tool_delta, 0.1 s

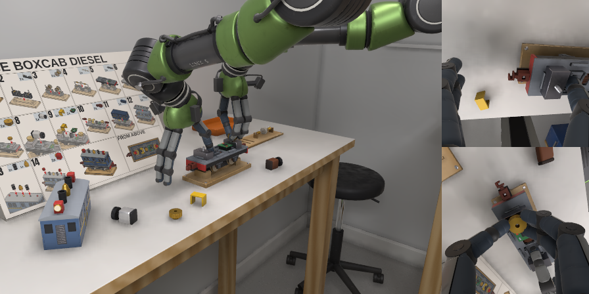R 33 262 909, 4 100 -4, 51 -5 -86, 14, tips 0 -15 144, 12 15 146, -12 16 146. L -64 296 787, 8 99 11, 63 -14 77, 126, tips 0 75 145, 12 -74 147, -12 -74 147. Base. Camera 351, 1 31 95, 100 -2 0

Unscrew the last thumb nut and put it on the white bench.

R500500500501500468486t500508497i500492497m500491497 L499497505504500500491t500486505i500500500m500501500 B500500500
